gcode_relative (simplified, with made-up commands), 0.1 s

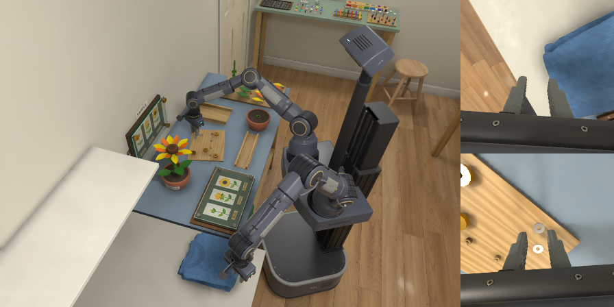R 553 -482 52, 0 1 -100, 50 -87 -1, 26. L 522 398 131, 1 0 -100, 50 -86 0, 28. Base. Camera 697 913 1335, -17 -67 -72, -98 22 2

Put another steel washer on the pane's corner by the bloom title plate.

G4 P0
